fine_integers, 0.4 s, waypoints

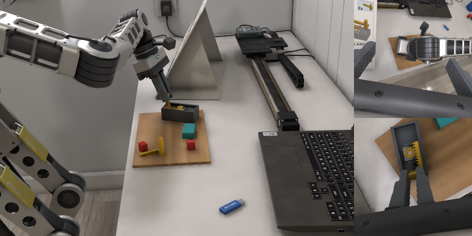R 473 -28 811, 33 -17 -93, -43 -90 1, 11. L 374 113 1093, 58 -57 -58, -55 -80 24, 110. Base. Camera 419 -1223 1324, 6 90 -44, 99 -9 -5
47334,-2780,81113,29262,-6598,5635,1101,37386,11287,109258,23747,-5757,10738,11000,0,0,0

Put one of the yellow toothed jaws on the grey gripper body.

47330,-2790,80943,29286,-6582,5566,2601,37418,11287,109237,23751,-5754,10731,11000,-10,0,-1
